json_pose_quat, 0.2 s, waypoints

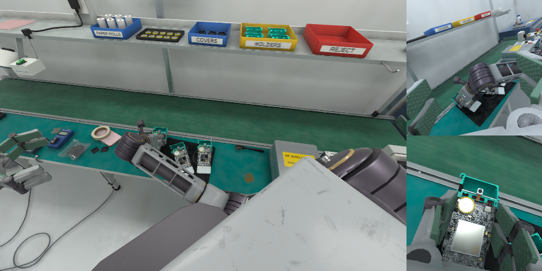R 634 -167 57, 55 -51 -66, -68 -73 0, 59. L 512 128 305, -3 -100 -8, -100 3 -2, 112. Camera 91 -44 638, 55 -39 -74, -57 -82 0
{"right": {"position": [0.634, -0.167, 0.057], "rotation": [0.150, 0.848, -0.333, 0.384], "gripper": 0.059}, "left": {"position": [0.512, 0.128, 0.305], "rotation": [0.483, 0.507, -0.530, 0.479], "gripper": 0.112}}

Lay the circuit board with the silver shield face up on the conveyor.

{"right": {"position": [0.641, -0.173, 0.084], "rotation": [0.150, 0.847, -0.334, 0.384], "gripper": 0.049}, "left": {"rotation": [0.482, 0.507, -0.530, 0.479]}}
